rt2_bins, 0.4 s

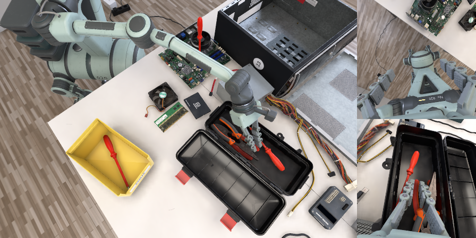R 815 -544 77, 39 -47 -79, -73 -68 5, 13. L 372 23 327, 0 0 -100, 0 -100 0, 116. Camera 610 -748 764, -8 37 -92, 99 9 -5

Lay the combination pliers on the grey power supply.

0 125 124 136 165 98 126 254 128 128 128 128 128 128 0
